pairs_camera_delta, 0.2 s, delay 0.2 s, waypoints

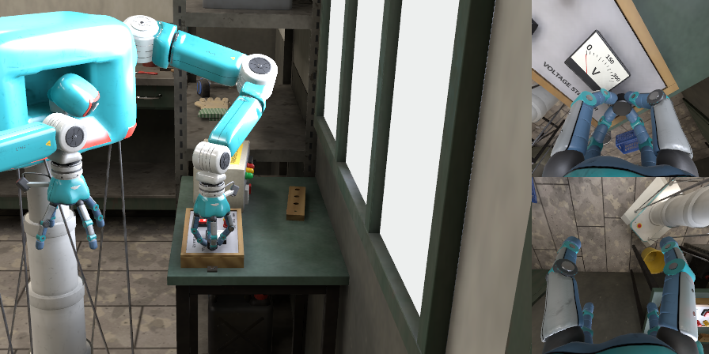R -397 114 1463, -3 93 36, 65 -25 72, 126, tips 0 -73 123, 72 0 123, 0 72 123, -72 0 123. L -130 156 1730, -3 93 35, 98 -4 18, 18, tips 0 17 121, 15 0 121, 0 -15 121, -18 0 122. Base. Camera 815, 3 -93 -35

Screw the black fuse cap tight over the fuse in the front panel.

R: position x=+0 y=+0 z=+0 | L: position x=+1 y=+0 z=+1 rotation rx=-1.2 ry=+50.2 rz=+19.1 grip=-15 thumb thumb_x=+0 thumb_y=-17 thumb_z=-10 index index_x=-20 index_y=+1 index_z=-12 middle middle_x=+0 middle_y=+23 middle_z=-14 ring ring_x=+26 ring_y=+1 ring_z=-16 | base forward=+0 left=+0 turn_left=+0.0
